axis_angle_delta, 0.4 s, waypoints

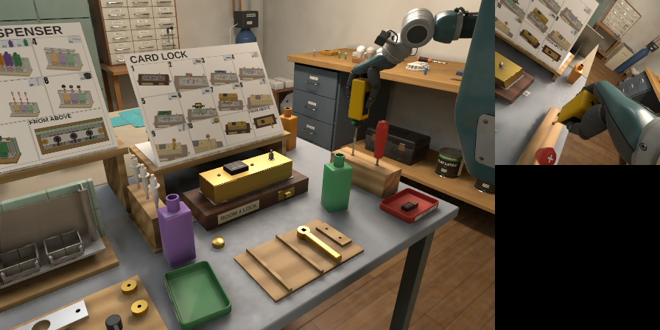R 566 -255 1030, 0 9 -100, 100 9 1, 36, tips 16 20 124, 23 71 125, 6 71 126, -10 43 56, -22 42 51. Camera -85 472 1288, 78 -44 -44, -50 -87 -1

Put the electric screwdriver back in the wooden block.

position: -0.1 0.0 -2.5; gripper: 2.2; thumb: 0.2 3.0 -0.9; index: 0.0 -1.4 -0.3; middle: -0.1 -1.5 -0.5; ring: 0.0 0.0 0.0; little: 0.0 0.0 0.0
